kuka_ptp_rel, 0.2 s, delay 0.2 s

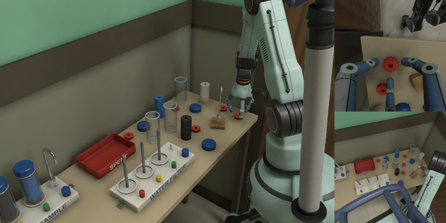R joints 64 24 127 18 27 -124, 140 -350 853, -1 0 -100, 72 69 -1, 55, tips 0 -35 147, 31 18 146, -31 18 147. Torso joints 243. Base. Camera 66 868 1619, 27 -80 -54, -95 -31 -2

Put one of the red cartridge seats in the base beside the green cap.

PTP_REL {A1 -0.11, A2 0.60, A3 0.03, A4 0.41, A5 -0.62, A6 -0.35}
GRIP(44.5)
SET_thumb({thumb_x 0.0, thumb_y 0.5, thumb_z 0.0})
SET_index({index_x -1.7, index_y 0.4, index_z 0.1})
SET_middle({middle_x 0.2, middle_y -0.5, middle_z 0.1})
